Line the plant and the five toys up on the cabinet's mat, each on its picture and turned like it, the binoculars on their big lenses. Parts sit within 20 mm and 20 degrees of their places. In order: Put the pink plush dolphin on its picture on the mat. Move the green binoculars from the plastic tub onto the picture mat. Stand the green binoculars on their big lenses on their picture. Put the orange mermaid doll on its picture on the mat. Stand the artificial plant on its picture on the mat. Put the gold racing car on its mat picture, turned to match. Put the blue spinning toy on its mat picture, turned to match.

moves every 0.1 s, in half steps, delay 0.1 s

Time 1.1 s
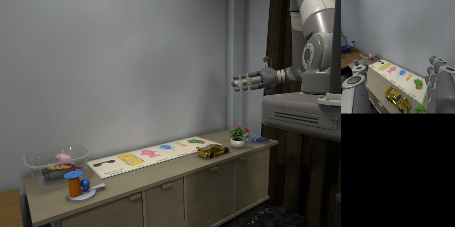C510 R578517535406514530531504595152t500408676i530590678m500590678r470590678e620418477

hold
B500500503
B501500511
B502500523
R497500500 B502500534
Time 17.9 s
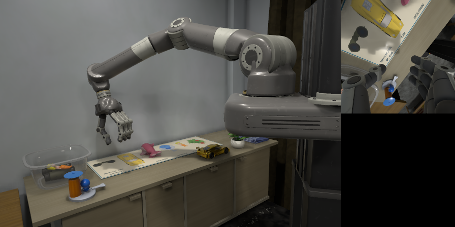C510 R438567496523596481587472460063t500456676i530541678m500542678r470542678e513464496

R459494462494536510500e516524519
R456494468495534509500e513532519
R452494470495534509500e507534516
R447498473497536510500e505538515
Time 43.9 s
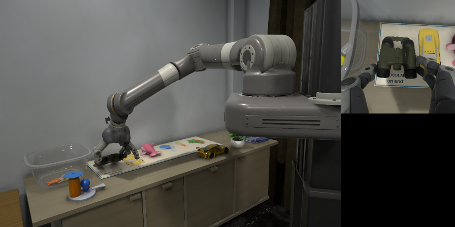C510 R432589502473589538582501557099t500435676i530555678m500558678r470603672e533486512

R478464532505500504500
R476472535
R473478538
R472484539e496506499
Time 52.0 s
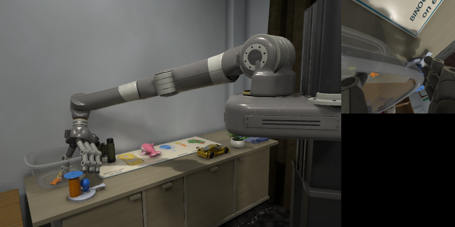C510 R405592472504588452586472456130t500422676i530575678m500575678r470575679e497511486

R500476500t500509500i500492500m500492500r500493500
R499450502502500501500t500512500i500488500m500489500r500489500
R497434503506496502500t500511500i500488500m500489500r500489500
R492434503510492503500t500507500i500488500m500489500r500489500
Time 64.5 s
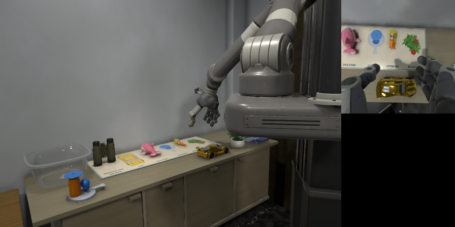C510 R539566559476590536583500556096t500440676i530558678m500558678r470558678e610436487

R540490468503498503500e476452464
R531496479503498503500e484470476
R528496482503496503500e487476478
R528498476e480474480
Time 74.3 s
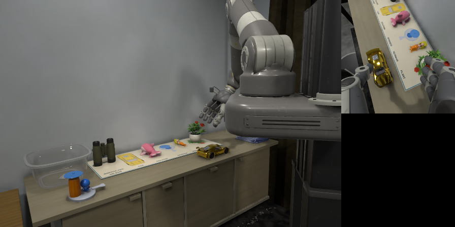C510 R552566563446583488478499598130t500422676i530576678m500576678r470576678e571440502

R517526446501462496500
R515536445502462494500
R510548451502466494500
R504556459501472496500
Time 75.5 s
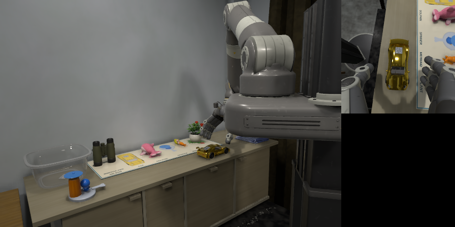C510 R555584545460587470441500581130t500422676i530576678m500576678r470576678e569447506

R488544492t500512500i500489500r500489500
R491542492i500489500m500488500r500489500
R493536496t500504500i500489500m500488500r500489500
R494526498t500504500i500489500m500488500r500488500
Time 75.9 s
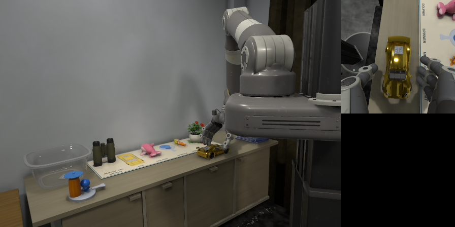C510 R553594544459587471441500581105t500434676i530564678m500562678r470563678e569452509

R497512497t500506500i500489500m500488500r500488500
Rt500508500i500488500m500488500r500488500
Rt500509500i500488500m500488500r500488500
R500500500t500510500i500490500m500495500r500495500
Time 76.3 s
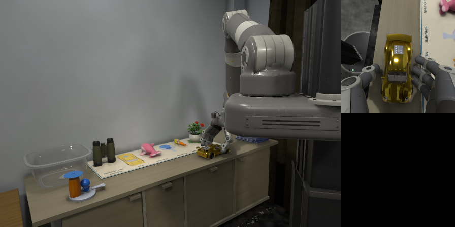C510 R553596543459587472442499581084t500440676i530550678m500547678r470549678e569454510

Rt500510500i500495500m500501500r500495500
Rt500510500i500496500r500496500
Rt500500499i500499500m500499500r500499500
Rt500506499i500496499m500494499r500496499
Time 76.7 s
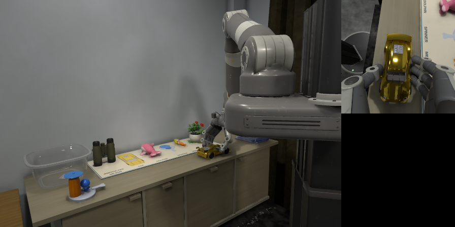C510 R553596543459587472442499581074t500448676i530542678m500546678r470544678e569454510

Rt500513499i500493499m500490499r500491499
Rt500520497i500490498m500489498r500489498
hold
Rt500521497i500493499m500486498r500486498
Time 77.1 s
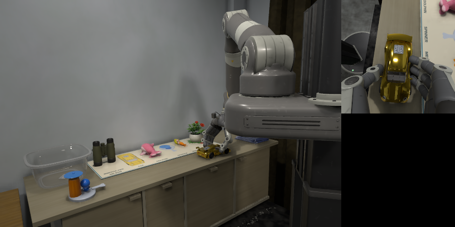C510 R553596543459587472442499581071t500450676i530536677m500544678r470544678e569454510

Rt500520497r500485498
hold
R500498500t500519497i500495499r500486498
R497480500
R490458499
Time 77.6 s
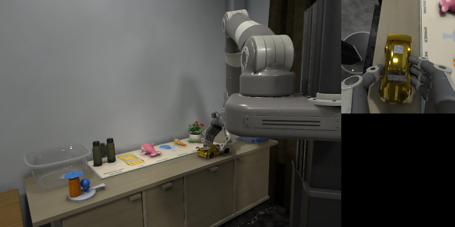C510 R553596543459587471442499581070t500450676i530534677m500543678r470543678e569454510

R467444498500502500500t500518497i500499500m500487498
R446442496498504499500
R422448496498514499500t500517498i500502501r500487498
R407458495500524500500t500516498m500488499
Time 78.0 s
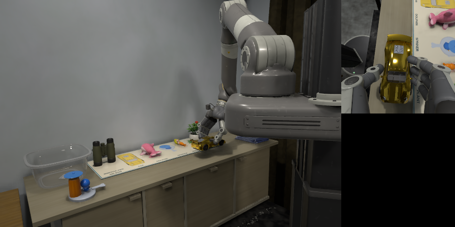C510 R544584543459587473444500583070t500450676i530531676m500543678r470543678e565445505

R404470492499530502500
R409478493499534502500
R414484493500536500500t500515498i500499499r500488498
R420486492500538500500
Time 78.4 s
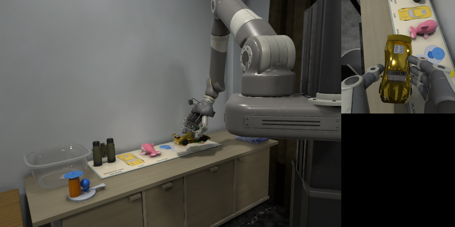C510 R522578542453587483466500594070t500450676i530533677m500543678r470543678e556437499

R424488493500538500500
R429490494500538500500
R430492493502536501500
R431494491502536501500
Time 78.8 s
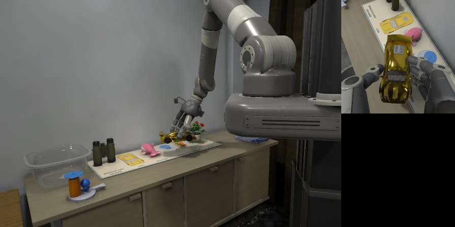C510 R506576541451587497495500600070t500450676i530531676m500543678r470543678e548431493

R433494490500538500500
R433496493500538500500
R433498490502536501500
R433498490502536501500
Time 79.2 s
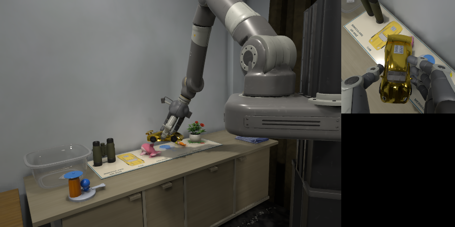C510 R490575540452587512524500597070t500450676i530531676m500543678r470543678e542428488

R434500488500536500500e451496474
R434502488500534500500e425500462
R431506486500534500500e411506450
R426508485502536501500e405512442
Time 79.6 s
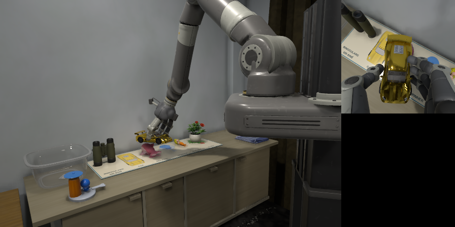C510 R476576537457587524549501587070t500450676i530531676m500543678r470543678e531428483

R424512485503538500500e400520436
R422518484501536498500
R421530482501532498500
R426544485503530500500
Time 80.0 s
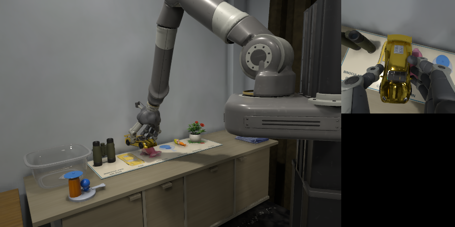C510 R459580534465587534571501570070t500450676i530531676m500543678r470543678e511432471

R442552488502524501500e402568433
R464554493502518501500e423566448
R483548499503510500500e449554467
R496536502503504500500e467540483
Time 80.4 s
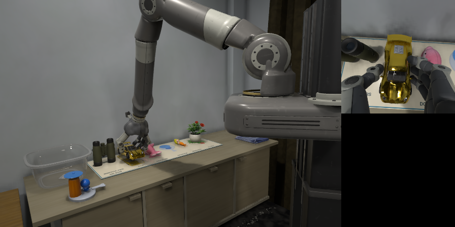C510 R448591531472587540582501557070t500450676i530531676m500543678r470543678e491445459

R500520500e482524490
R501508498e493510496
R501504498
hold
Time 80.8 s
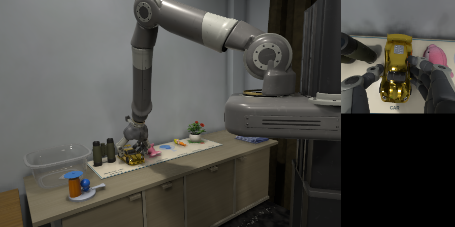C510 R448595531472587541583500556070t500450676i530531676m500543678r470543678e487450456

hold
hold
Rt500509499m500493499r500493499
Rt500501500m500499500r500499500
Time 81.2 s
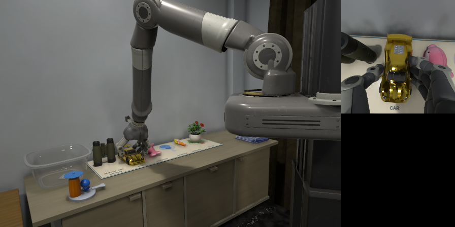C510 R448595531472586542583500556070t500450676i530531676m500543678r470544678e487450455

R501500498t500499500i500501500m500501500r500501500
R500496497t500498500i500503500m500503500r500503500
R501480493499498502500t500497500i500505500m500504500r500504500
R501462483499496502500t500493500i500512501m500508500r500508500
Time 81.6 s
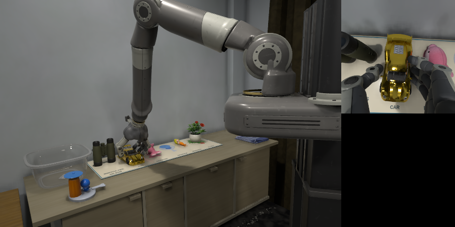C510 R448594531472587541582500557074t500448676i530533676m500546678r470546678e487450456

R495456459503486503500t500495500i500518502m500508500
R485462437505478504500t500498500i500516502
R479468429505472504500m500502500
R479472432506466505500e502478452
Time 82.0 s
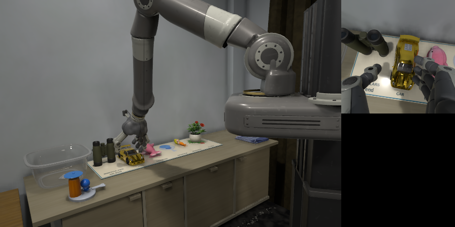C510 R446585520465585539575501567086t500444676i530550678m500553678r470553678e488443448

R484478439506464505500i500502500e503484463
R483482443505466507500e502486473
R483484446503466508500
R485484450503466508500
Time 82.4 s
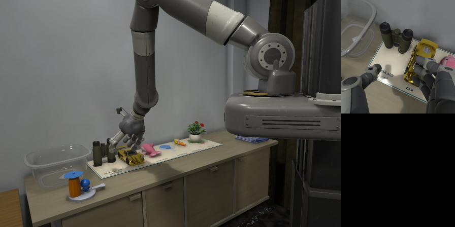C510 R441580506451582531554500584086t500444676i530553678m500553678r470553678e488438438

R486486451503464508500
R485486453502464510500
R485488453501466508500
R486488454501466508500
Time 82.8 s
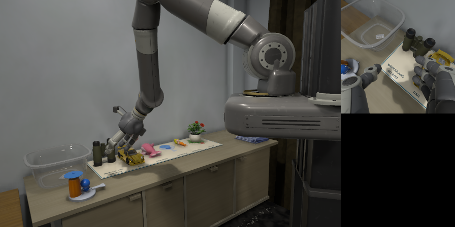C510 R438577495439577519530500596086t500444676i530553678m500553678r470553678e489437436

R485488456501466508500
R485488456501464508500
R484490454499464510500
R484490454498466509500e508500528
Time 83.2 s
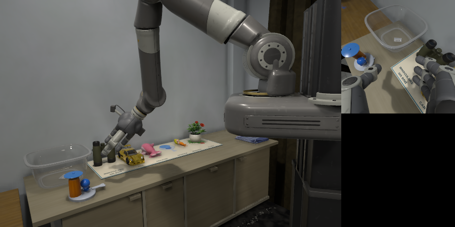C510 R434574484432573502503500600086t500444676i530553678m500553678r470553678e490436439

R483490452498466509500
R483490452498464509500
R482492448497464510500
R480492446495466509500
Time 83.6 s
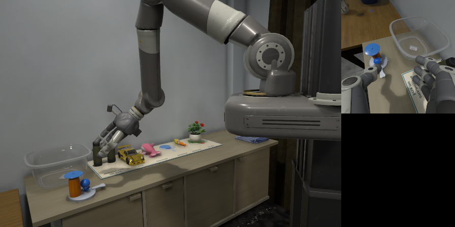C510 R430572473429568483476500597086t500444676i530553678m500553678r470553678e492436443

R478494442496466507500
R475498440496466507500
R472508434495468506500
R471518438495472506500
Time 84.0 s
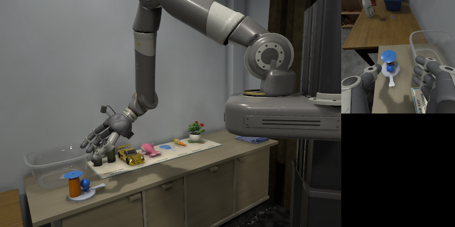C510 R425571459432564463452500588086t500444676i530553678m500553678r470553678e491438445

R474526454496480505500
R481528473497488503500
R492516488
R497504497
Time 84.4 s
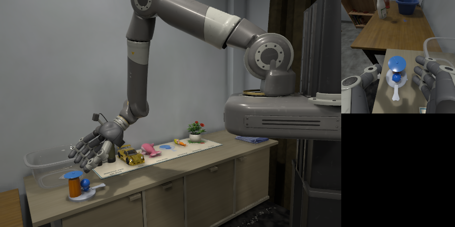C510 R420577450436561452440501580086t500444676i530553678m500553678r470553678e486445447

R500500500
hold
R500502500
R495514496
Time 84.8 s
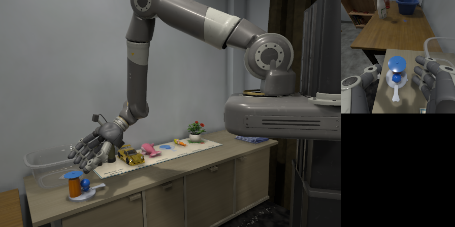C510 R420577450436561453441501580086t500444676i530553678m500553678r470553678e486445447

R487528491502498501500
R482540487
R482548487
R483544489
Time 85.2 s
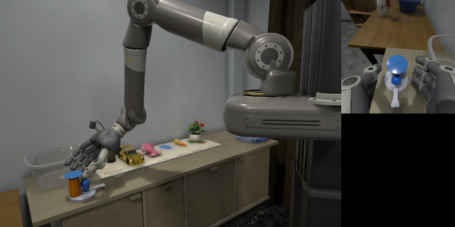C510 R417584448436561452440500580086t500444676i530553678m500553678r470553678e483450447

R486536488
R489528491
R492520494
R496510499
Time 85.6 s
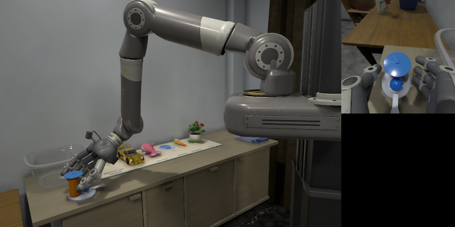C510 R414591445436561452440500580086t500444676i530553678m500553678r470553678e480458447

hold
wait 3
Rt500505500i500496500m500496500r500496500
Rt500512500i500488500m500488500r500488500
Rt500512500i500488500
